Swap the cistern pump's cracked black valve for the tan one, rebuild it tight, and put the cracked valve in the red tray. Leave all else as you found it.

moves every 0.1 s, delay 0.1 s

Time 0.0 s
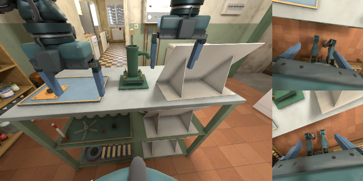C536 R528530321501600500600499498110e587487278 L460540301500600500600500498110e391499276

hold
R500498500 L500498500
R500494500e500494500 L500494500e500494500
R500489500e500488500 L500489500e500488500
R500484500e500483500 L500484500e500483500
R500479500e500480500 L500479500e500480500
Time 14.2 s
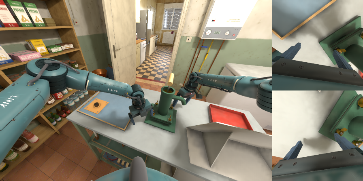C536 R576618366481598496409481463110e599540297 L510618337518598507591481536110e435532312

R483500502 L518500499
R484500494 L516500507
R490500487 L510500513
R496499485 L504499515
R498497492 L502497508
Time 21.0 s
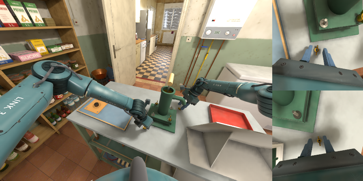C536 R579623365466594500498499600036e601544296 L513623332524594524571500430036e436534313

R470467487500467500500 L518468519
R467473488499466500500 L518472526
R464488485499465499500 L521484528
R465501483500468500500 L523496526
R478505488500480500500 L516501516
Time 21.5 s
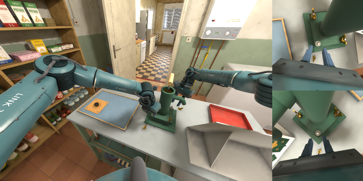C536 R562610358473594480440500580033e596536299 L524610344524594524571500430033e442530312

L506500506
R499500499
hold
hold
hold
R501506500 L500507500
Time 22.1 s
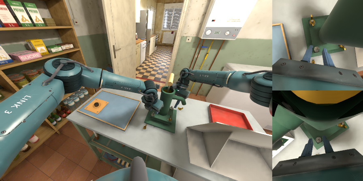C536 R559611356475594477431500573033e594536300 L527610347524594524571500430033e446532312

R500513500 L500513500
R500514500 L500513500
R500511500 L500510500
R500509500500499500500 L500509499
R500508500500499500495 L500509500500500500495e505501500
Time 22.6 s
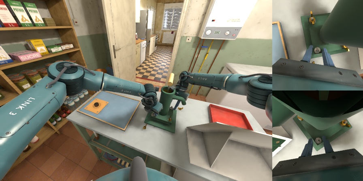C536 R559616356475594477431500573033e593539301 L527615347524594524571500430033e447535313

R500505500500500500500 Le503500500
R500502500
L500501500
R500501500500500500485 L500501500500500500485
hold
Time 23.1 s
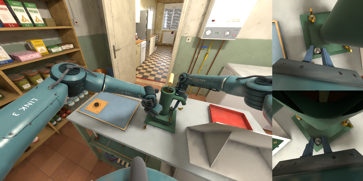C536 R559618356475594477431500572028e593541301 L527617347524594524571500430028e448536313

hold
R500502500
R500501500 L500501500
R500495500500500500490 L500497500
R500489500 L500492500500500501490
R500484500 L500487501
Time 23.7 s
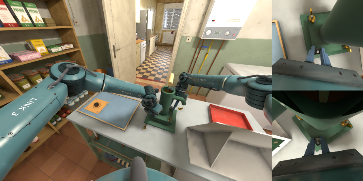C536 R559617356475594477431500572020e593540301 L527616346524594524571500430019e448535312

R501483500500501500500 L500487500
R504485500499508500500 L499487500
R508487500499517500500 L497487501
R513490500500525501500 L486490502
R518495500500530501500 L474495503
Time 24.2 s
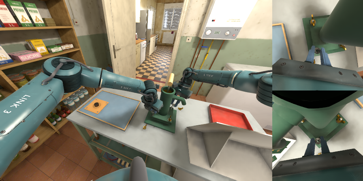C536 R561609356472594481444500583019e597536298 L525609347524594524571500430019e446531312

R523503497500533500500 L465501505
R525512494500533500500 L463507505
R525519493500534500500 L468518504
R522524494500533500500 L477527502500500500500
R516529496500532500500e517513483 L484532502e494514501
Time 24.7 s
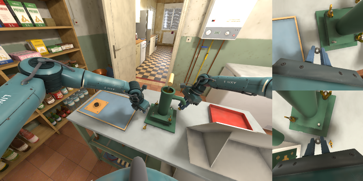C536 R573614353466594501503500600019e611534287 L508614349524594524571500430019e432531312

R511532498500530500500e513517488 L488532502e499514501
R506529499500520500500 L494526501
R502523500500510500500 L498519500
R500514500 L500511499
hold
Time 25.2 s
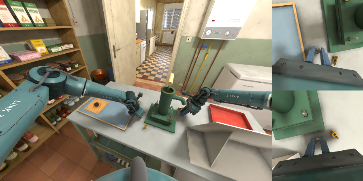C536 R577628352469594513540500592019e616540282 L504627350524594524571500430019e430538312

hold
hold
R500505500 L500504501
R500509500 L500508500
R500508500 L500508500
R501505500500500500514 L500505500500500500514
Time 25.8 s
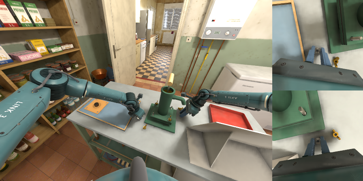C536 R577631352469594513539500592019e615542283 L504629350524594524571500430019e431540312

hold
L499502500
hold
R499500498 L498500501
R499488496499497500500 L498490502500498500500
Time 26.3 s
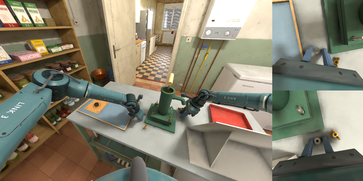C536 R577631353469594514540499592033e615542283 L504630350524594524571500430033e431541313

R500474494499493500507 L498479502499496500508
R500467488499484499500 L497478503498489502500
R500469480499474499508 L495485506497481503514
R501472477498468499500 L493491507496476504500
R501473475497466499507 L491491508495473504508
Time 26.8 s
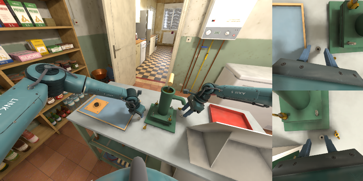C536 R577619347468595505517501599047e618538279 L503623351518595525582500442050e432536312

R501472474497466499500 L491492508495472504500
R502472474498466498507 L492492508495472504508
R502472475498466498500 L493493506495473504500e515494500
R503473476497465498506 L494494505495473503505
R502475478497466498500 L497496503495473501500
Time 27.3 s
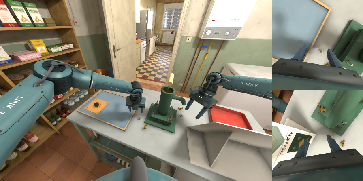C536 R579604334475595482455505589061e620533276 L498618355499598521599503490066e438533313

R501478481498466498506e497489501 L501498501494472500506
R501485486499466498500e496489502 L503498500494472499500
R500491490500466498506e494492506 L503498500494473498505
R499493492500466497500 L503499500494473498500
R499493493501466497506 L503499499494473498505
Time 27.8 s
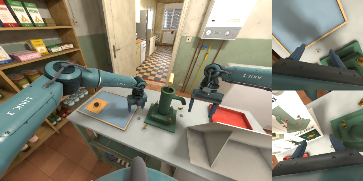C536 R579594325495595470411509544079e618527277 L498616356492599508591504541081e444535313

R499493494501466498500 L504498499494473499500
R498493494501466498506 L504498500494472499506
R498493494500466497500 L504499500494472498500
R498493495501466497506e498491499 L504498500494472498505
R498494496501467498500 L504498501494473498500
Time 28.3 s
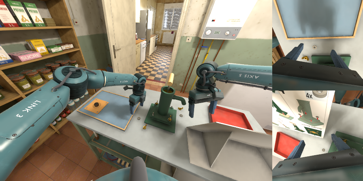C536 R579590321518595476403514482091e617525278 L500615355496600493559508580093e448539313

R496498495501467498503 L506498502495473497503
R490508495501467498500 L507497506497473496500
R483519495502466499504 L508496510498472495503
R478526496502466500500 L509496511498472495500
R476529496502466500503e494506510 L510496512499472495503
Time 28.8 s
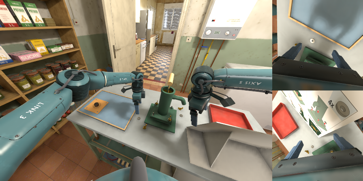C536 R575591319531595492428518433104e616524278 L503614357507599486517513598103e449541313

R476531495503466500500e492506511 L509496512499473494500
R475531495503466500503 L508496513499473494503
R474530495503466500500 L509496513499472494500
R476528495502469500500 L509497512499474495500e497497500
R485517497501481501500 L506497507499484497500e499497500
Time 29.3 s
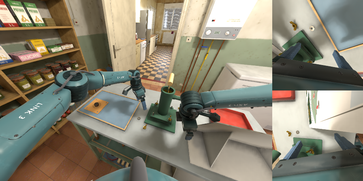C536 R561608316528594519489523403110e612529285 L509612364525596492463517591110e447542313

R495506499 L502499503e499498499
hold
R500500500500500500500
L500501500500500500500
hold
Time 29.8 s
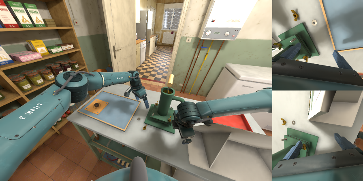C536 R557614316523594524506524403110e611531287 L510613366529596495451519585110e447543313

R499500501 L498499500 B500500499
R498500501 L496499500 B500500497
R496500502500499500500 L494500500500499500500 B500500494
R495500503500498500500 L492500501500498500500 B500500492
R494500504500498500500 L490500501500498500500 B500500490
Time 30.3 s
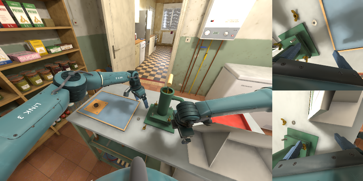C536 R556614316523594525507524403110e610531288 L509612366529596496450519584110e446542313

R492500505500498500500 L488500500500498500500 B500500489
R491500505500497500500 L486500500500497500500 B500500487
R490500506500497500500 L484500501500497500500 B500500485
R489500506500497500500 L483500501500497500500 B500501482
R488500507500496500500 L482500500500496500500 B500501481
